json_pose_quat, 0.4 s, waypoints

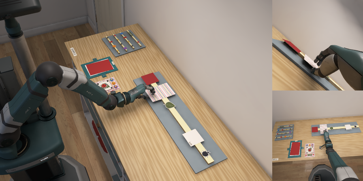R 39 691 34, 0 72 -70, -1 70 72, 20, tips 15 30 124, 21 64 125, 4 64 125. Base. Camera 857 230 1063, -62 29 -73, 42 91 0
{"arm": {"position": [0.039, 0.691, 0.034], "rotation": [0.001, -0.006, 0.921, 0.389], "gripper": 0.020, "thumb": [0.015, 0.030, 0.124], "index": [0.021, 0.064, 0.125], "middle": [0.004, 0.064, 0.125]}, "base": [0.000, 0.000, 0.000]}

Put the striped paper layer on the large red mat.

{"arm": {"position": [0.039, 0.703, 0.037], "rotation": [0.001, -0.006, 0.921, 0.390], "gripper": 0.019}}
